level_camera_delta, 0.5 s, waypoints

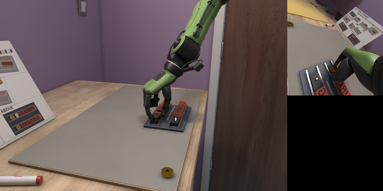R 42 277 711, 1 100 2, -95 1 -32, 15, tips 15 25 124, 15 68 126, 6 43 73, -10 40 65. Base. Camera 320, 0 29 96, 100 0 0

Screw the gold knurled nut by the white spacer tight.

R500499500499528501485t503530491i505471489m500501499r500500499 B500500500
